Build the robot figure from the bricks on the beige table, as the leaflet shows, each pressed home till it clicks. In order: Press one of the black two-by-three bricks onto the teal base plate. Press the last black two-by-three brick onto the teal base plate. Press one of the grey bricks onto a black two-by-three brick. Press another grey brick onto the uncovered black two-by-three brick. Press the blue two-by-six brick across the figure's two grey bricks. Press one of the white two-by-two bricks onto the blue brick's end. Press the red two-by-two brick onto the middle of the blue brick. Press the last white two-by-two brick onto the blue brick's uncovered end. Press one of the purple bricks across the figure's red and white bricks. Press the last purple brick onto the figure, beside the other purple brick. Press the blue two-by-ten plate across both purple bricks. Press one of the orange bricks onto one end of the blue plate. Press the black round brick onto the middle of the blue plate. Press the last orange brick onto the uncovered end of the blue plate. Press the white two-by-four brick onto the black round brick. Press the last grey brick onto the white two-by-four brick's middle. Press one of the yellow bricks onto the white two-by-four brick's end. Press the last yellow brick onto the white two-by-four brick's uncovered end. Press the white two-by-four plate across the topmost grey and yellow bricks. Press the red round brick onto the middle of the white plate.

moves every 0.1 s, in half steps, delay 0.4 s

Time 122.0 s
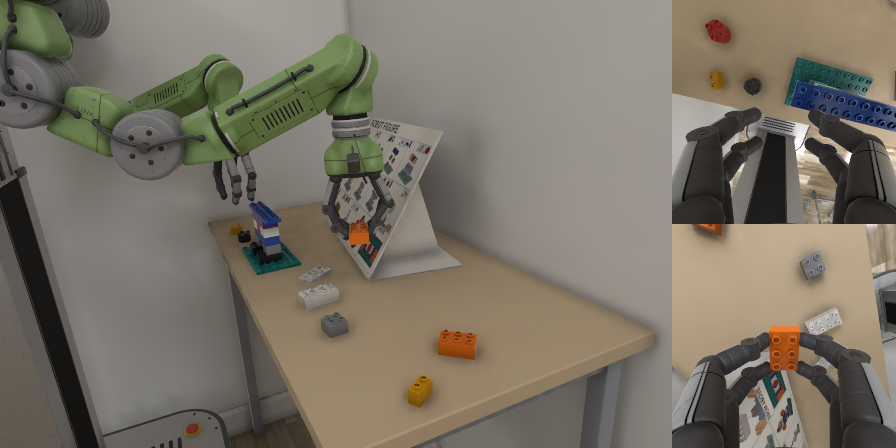C517 R504557428502600500400502502025t519481645i518521645m482520646r482479646e430517416 L439556495499600500557500418050t518533647i518467647m482467647r482533646e364509503

R435490579499538502500 L459502534500526500500e461502499
R432492580499538502500 L444504546502516501500e450504493
R434490580501538502500 L436508554e446512486
R436492581501536502500 L441518549e453520482
R436492581502536501500 L454528541
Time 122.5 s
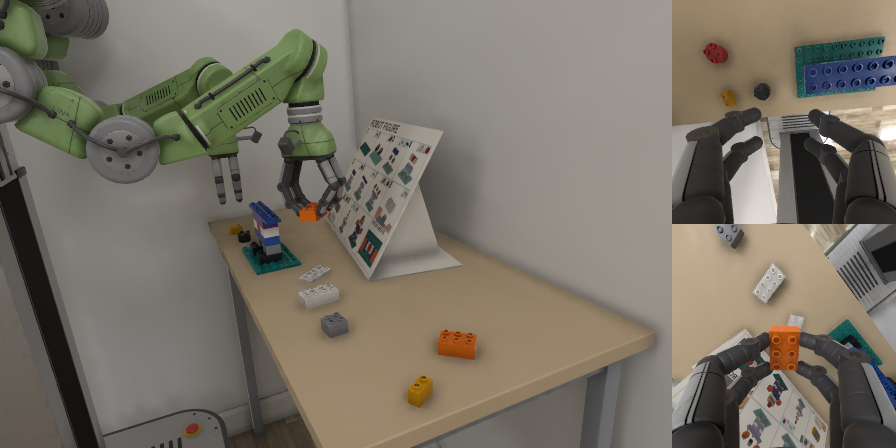C517 R486553447501600500407501537025t519481645i518521645m482520646r482479646e419518419 L433557500500600500525500403050t518533647i518467647m482467647r482533646e357511503

R439492580502538501500 L469544528
R439492580501538502500e490458514 L480556517e485530487
R439494578501536502500e490452514 L489548507e492534493
R440500576502536501500e496474522 L495532503
R449512564502532501500 L498516499
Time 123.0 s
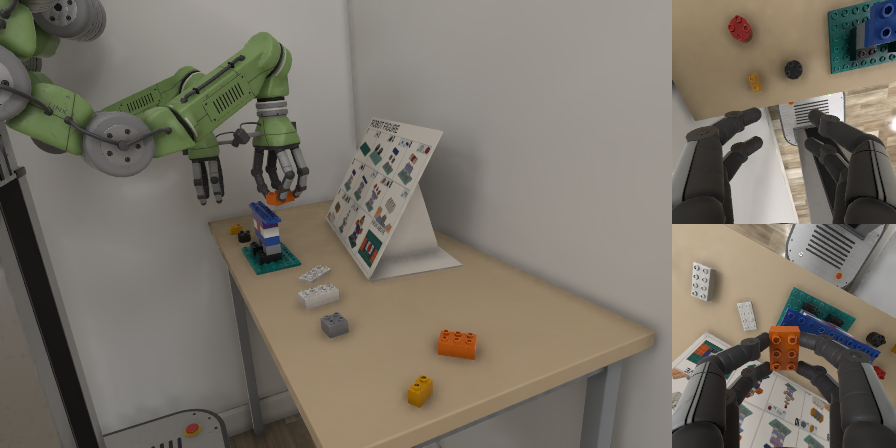C517 R468550470501600499426501567025t519481645i518521645m482520646r482479646e414516422 L418561513501600500518500402050t518533647i518467647m482467647r482533646e344514499

R460520549502526501500 L500504500
R477524527502514501500
R491524510502506501500
R498518501 L499498498
R498510499
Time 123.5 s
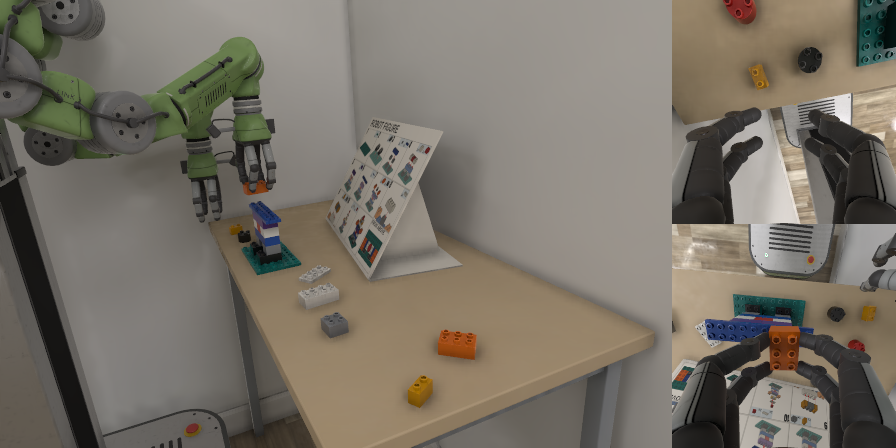C517 R452550490500600499452501588025t519481645i518521645m482520646r482479646e413509428 L416571515500600500519500402050t518533647i518467647m482467647r482533646e342520497

R499504498
hold
R498500499
hold
hold
